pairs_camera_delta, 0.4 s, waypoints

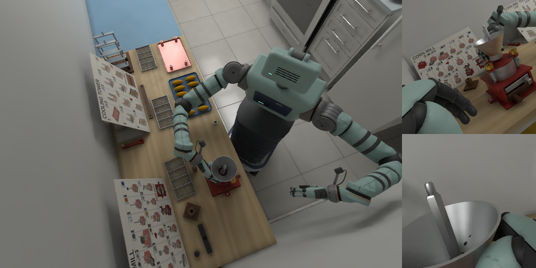R 94 167 889, 88 12 45, 9 91 -40, 43, tips 13 10 105, 18 67 105, 4 63 105. L 398 225 834, -29 9 95, 94 -17 30, 33, tips 13 -16 104, 18 -62 105, 3 -62 105. Base. Camera 1047, -3 -39 -92

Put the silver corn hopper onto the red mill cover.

R: position x=+0 y=+4 z=+9 grip=-15 thumb thumb_x=+2 thumb_y=+23 thumb_z=-4 index index_x=+0 index_y=-14 index_z=-2 middle middle_x=+0 middle_y=-9 middle_z=-2 | L: position x=+0 y=+0 z=+0 grip=-1 thumb thumb_x=+0 thumb_y=+0 thumb_z=+0 index index_x=+0 index_y=+0 index_z=+0 middle middle_x=+0 middle_y=+0 middle_z=+0 | base forward=+0 left=+0 turn_left=+0.0
